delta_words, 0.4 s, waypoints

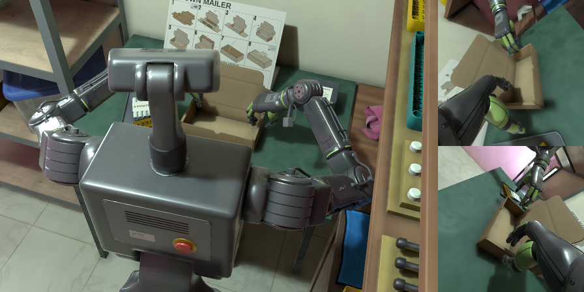R 151 969 961, -3 98 18, -92 -9 37, 28, tips 15 25 124, 23 68 125, 7 68 126, -10 41 63, -21 39 58. L -96 955 1024, 7 99 13, -99 8 -15, 88, tips 15 5 124, 24 -97 126, 6 -99 126, -10 -41 63, -22 -40 57. Base. Camera 1889, 1 75 66, 100 -2 0

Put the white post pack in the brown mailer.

R right 25 up 25 near 16 tipnear 2 cw 11 tipleft 3 close 1t500499500i500500500m500500500r500500502l500500502 L left 15 up 3 away 7 tipnear 5 ccw 28 tipleft 1 open 1t500500500i500498500m500499500r500500503l500500501 B500500500
